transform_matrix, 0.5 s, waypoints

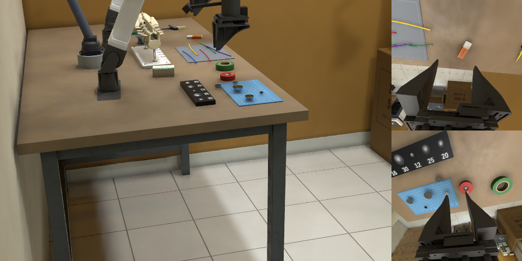R 396 -300 118, -1 -1 -100, -4 100 -1, 36. L 396 295 117, 2 1 -100, -3 100 1, 75. Camera 125 -2072 548, 10 92 -37, 99 -12 -3
right matrix: -0.999 -0.038 -0.011 0.396 -0.037 0.999 -0.008 -0.300 0.011 -0.007 -1.000 0.118; gripper: 0.036
left matrix: -0.999 -0.026 0.019 0.396 -0.026 1.000 0.011 0.295 -0.020 0.010 -1.000 0.117; gripper: 0.075

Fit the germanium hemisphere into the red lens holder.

right matrix: -0.819 -0.557 -0.139 0.385 -0.544 0.830 -0.119 -0.346 0.182 -0.022 -0.983 0.068
